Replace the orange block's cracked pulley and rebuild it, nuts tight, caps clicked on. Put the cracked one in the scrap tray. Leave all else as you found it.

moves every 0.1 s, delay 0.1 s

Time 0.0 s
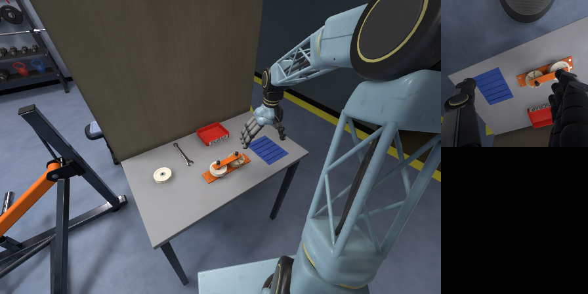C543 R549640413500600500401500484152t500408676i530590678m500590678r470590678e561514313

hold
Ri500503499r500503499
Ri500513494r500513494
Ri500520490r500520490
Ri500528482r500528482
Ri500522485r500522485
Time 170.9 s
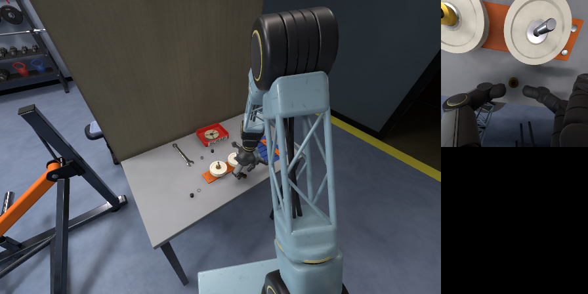C543 R532691403500600500577500564030t500472658i530622659m500525660r470624657e530527336

R500511499
hold
hold
Rt500501500i500502498m500498500
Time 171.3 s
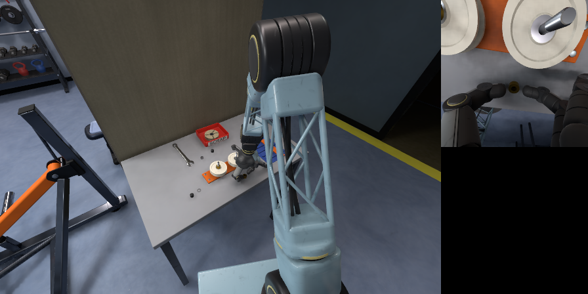C543 R532695403500600500577500564030t500472658i530622659m500525660r470624657e530529340

Rt500504500m500495500
hold
Rt500505500i500503497m500495500
Rm500495500
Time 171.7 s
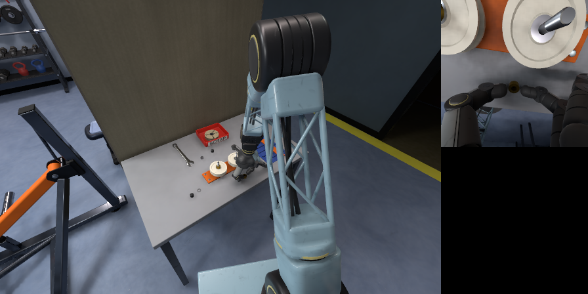C543 R532695403500600500577500564023t500475658i530621660m500521660r470624657e530529340

Rt500503500m500495500
Rt500503499m500495500
Rt500504499m500495500
Rt500504500m500495500
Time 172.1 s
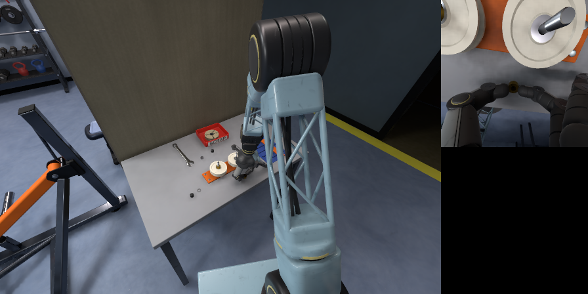C543 R532695403500600500577500564014t500478658i530621661m500516660r470624657e530529340

Rt500500499m500498499
Rt500502498i500502498m500495497r500496504
Ri500499500r500493506
Rt500504498i500498501m500494497r500493506
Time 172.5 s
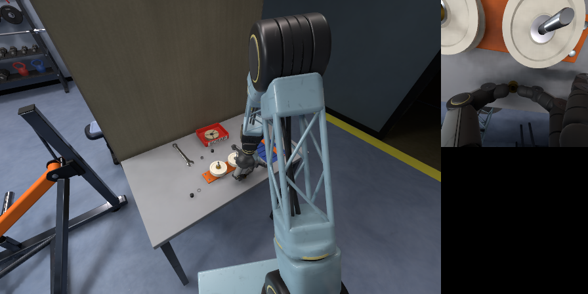C543 R532695403500600500577500564013t500478658i530620661m500515660r470623658e530529339

Rt500505498i500498501r500495504
Ri500499501m500493497r500493505
Rt500506497i500500499m500492496r500493505
Ri500500499m500491496r500492506
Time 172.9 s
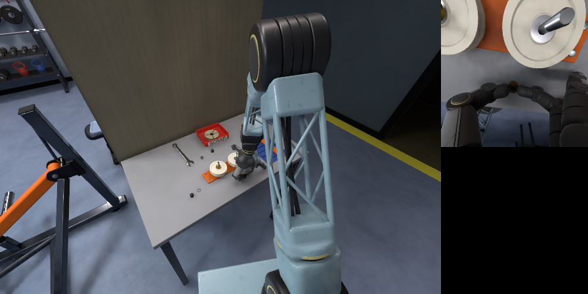C543 R532695403500600500577500564013t500478658i530612667m500515660r470617664e530529340

R500499500t500507497i500498501r500492505
R500491500i500492505m500490495r500492505
R500481501500499500500
R498468504500494500500i500492505r500494504
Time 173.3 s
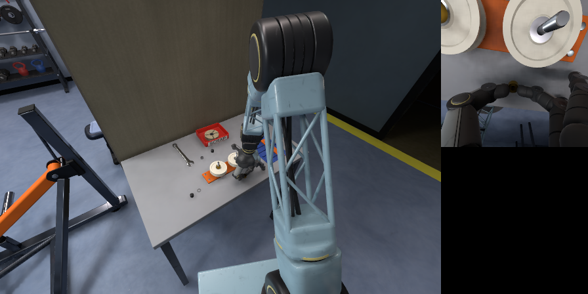C543 R532693403500600500577500564013t500479658i530609669m500515660r470606671e530529338

R496460508500486500500i500492504r500494503
R493462514499475500500
R492470519499466500500i500494503r500498501
R491480523499461500500i500494503r500497501
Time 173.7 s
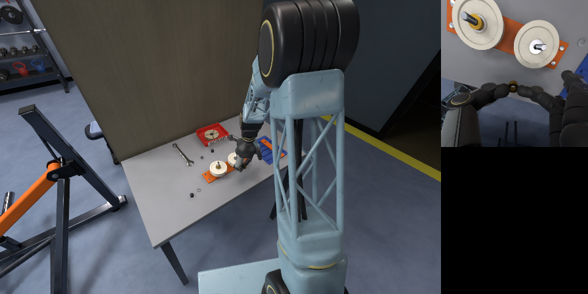C543 R530678407500600500558500581013t500479658i530600674m500515660r470599675e532523331

R491486523500459500500
R490490522500459500500
R490491522500460501500r500497501
R490492522500460501500
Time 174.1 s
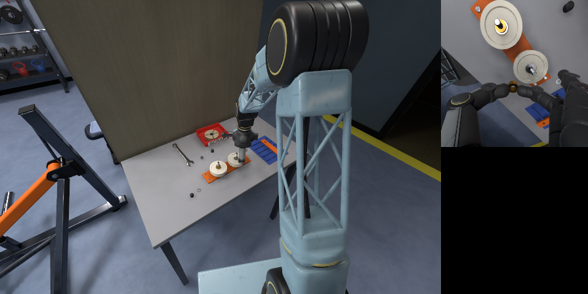C543 R526672416500600500504500600013t500479658i530595676m500515660r470596676e537524332

R491492522500461501500
R491493518500467500500
R493495515500474500500
R495496509500483500500
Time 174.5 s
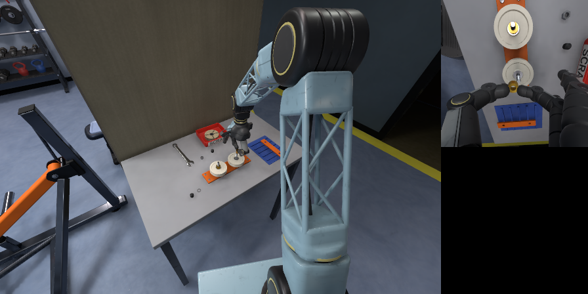C543 R522669424500600500454500589013t500479658i530595676m500515660r470595676e541526337

R498498505500491500500
R500499502501496500500
hold
hold
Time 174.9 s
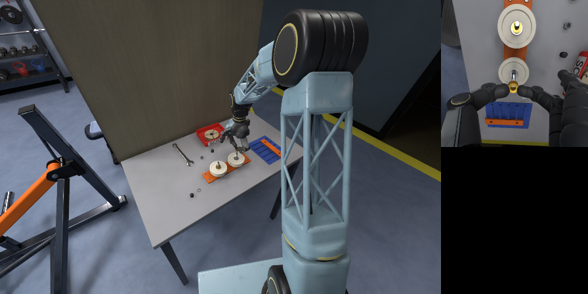C543 R521668427500600500443500582013t500479658i530595676m500515660r470594676e542527339

hold
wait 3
R499507500
R499514500
R499516500
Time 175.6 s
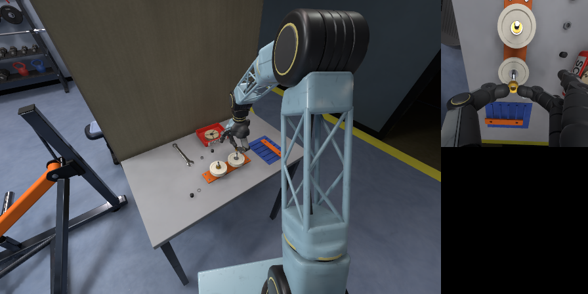C543 R521669427500600500443500582013t500479658i530595676m500515660r470594676e542527339

R500511500
R500507500
R500507500
hold
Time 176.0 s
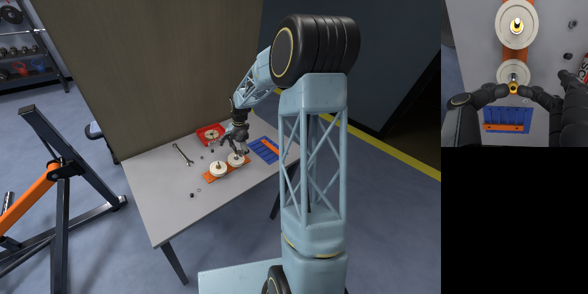C543 R521674427500600500443500582012t500479658i530595676m500515660r470594676e541529342

hold
hold
hold
R500507500
R500513500
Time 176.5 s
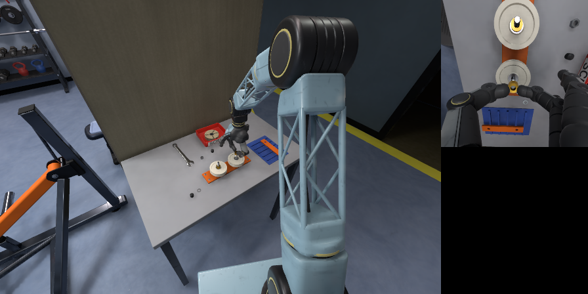C543 R521675427500600500443500582012t500479658i530595676m500515660r470594676e541530342

R500516500
R500512500
hold
R500503500
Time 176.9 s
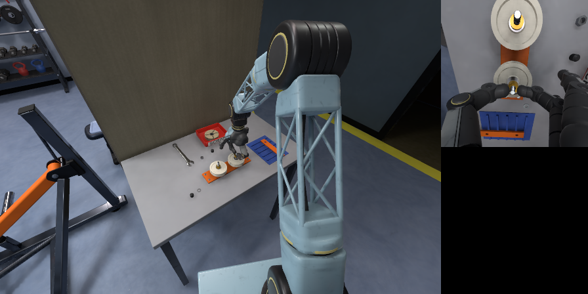C543 R521681427500600500443500582012t500479658i530595676m500515660r470594676e541532345

hold
hold
R500505500
R500509500
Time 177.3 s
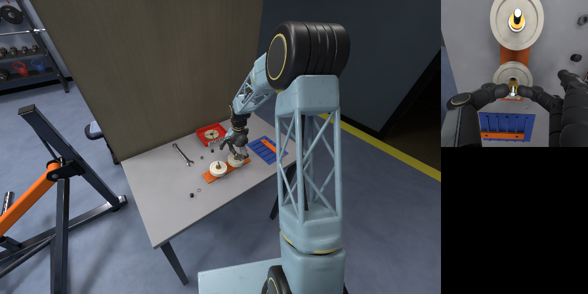C543 R521681427500600500443500582012t500479658i530595676m500514660r470594676e541532345

R500508500
R500503500
hold
hold
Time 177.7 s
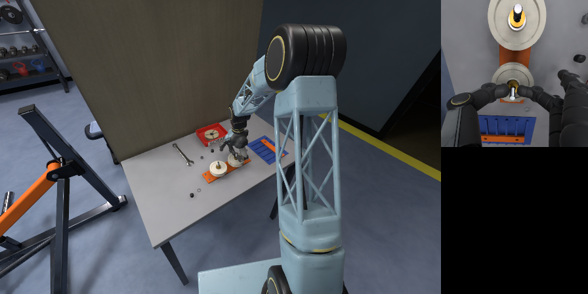C543 R521684427500600500443500582012t500479658i530595676m500514660r470594676e541534347

Rt500504498m500495497
Rt500500501m500499500
Rt500499500m500501500
hold
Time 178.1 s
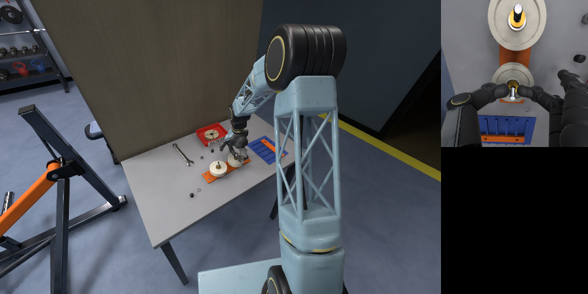C543 R521684427500600500443500582013t500479659i530595676m500514660r470594676e541534347

Rt500498500m500502500
Rt500498500m500502500
Rt500495500i500505497m500506500r500506497
Rt500494500i500517491m500509500r500516491
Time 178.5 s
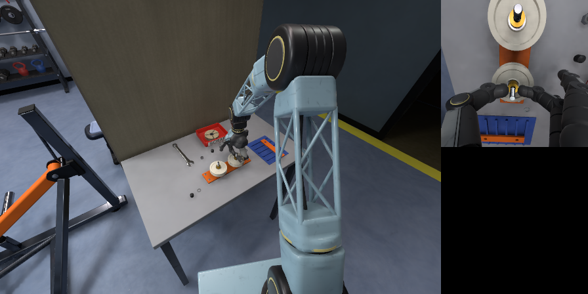C543 R521684427500600500443500582016t500477659i530595676m500516660r470595676e541534347

Rt500496499i500523486r500517491
Rt500499499i500519488r500516490
Ri500514490r500514490
Ri500509493r500513490
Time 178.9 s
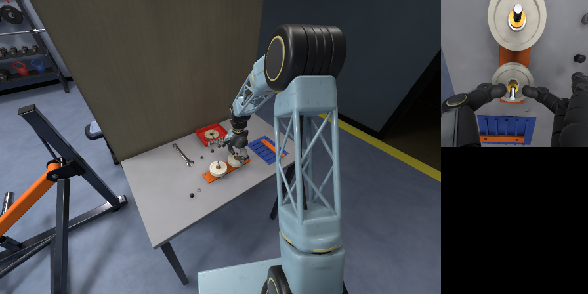C543 R521684427500600500443500582028t500473658i530617664m500525660r470613666e541534347

Ri500506495
hold
Ri500501499r500502498
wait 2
R500490500i500502498
